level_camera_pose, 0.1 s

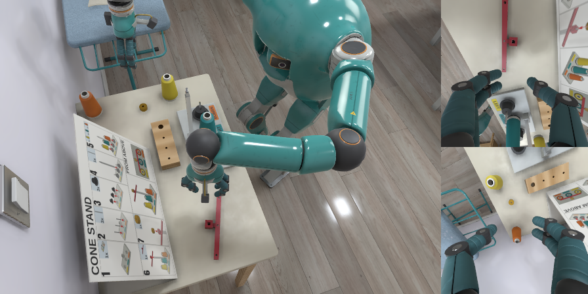R -240 685 689, -6 100 -1, 0 -1 -100, 59, tips 0 -39 145, 12 38 146, -12 38 146. L -23 832 342, 1 100 0, -100 1 2, 42, tips 0 30 145, 12 -29 147, -12 -29 147. Base. Camera 964, 2 87 49, 100 -2 0
R440671422494600499500499400059t500500500i500500500m500500500 L494708336501600500400501502042t500500500i500500500m500500500 B500500500

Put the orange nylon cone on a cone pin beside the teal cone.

R427671425492600499504499400060 L494708336501600500400501502041
